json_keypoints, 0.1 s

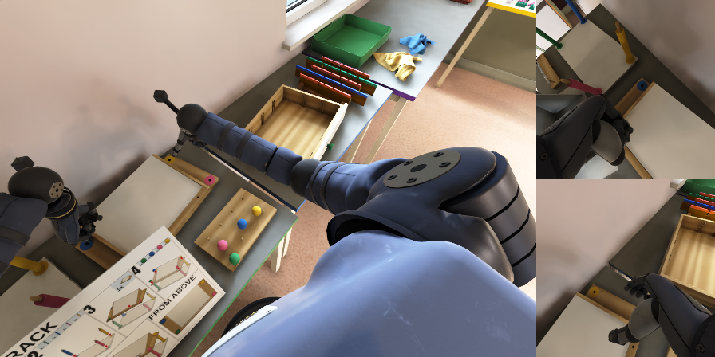R 667 -168 187, 30 51 -81, 47 -82 -34, 78, tips 15 0 124, 21 94 126, 4 93 126, -13 94 122, -26 91 108. L 593 134 179, 18 -46 -87, 7 -88 48, 0, tips 21 -43 81, 18 -44 123, 6 -43 74, -10 -40 66, -22 -38 60. Base. Head -40 56. Camera 104 -46 765, 42 -36 -83, -64 -77 0
{"right": {"points": [631.1, -228.2, 283.8, 643.8, -127.4, 203.3, 689.9, -207.7, 170.1], "thumb": [14.9, -0.2, 124.5], "index": [20.8, 93.6, 125.7], "middle": [3.6, 92.8, 125.6], "ring": [-12.7, 93.8, 122.0], "little": [-26.4, 91.1, 108.4]}, "left": {"points": [570.8, 189.6, 283.1, 593.5, 125.7, 183.6, 592.1, 143.2, 174.0], "thumb": [20.9, -43.2, 80.5], "index": [18.0, -43.9, 123.1], "middle": [6.3, -43.4, 74.3], "ring": [-9.8, -40.4, 66.0], "little": [-21.9, -38.3, 60.0]}, "base": [0.0, 0.0, 0.000], "head": [-0.700, 0.985]}

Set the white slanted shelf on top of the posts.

{"right": {"points": [641.8, -205.0, 250.1, 656.6, -99.7, 176.0, 704.5, -177.2, 140.1], "thumb": [15.0, -0.1, 124.5], "index": [20.8, 93.8, 125.7], "middle": [3.6, 93.0, 125.6], "ring": [-12.7, 94.0, 122.0], "little": [-27.3, 94.7, 106.7]}, "left": {"points": [571.7, 211.8, 254.1, 599.4, 146.0, 157.1, 595.1, 162.6, 146.7], "thumb": [21.6, -44.9, 80.9], "index": [17.8, -44.2, 122.4], "middle": [6.2, -43.2, 74.4], "ring": [-9.9, -39.8, 65.6], "little": [-21.8, -38.3, 59.9]}}
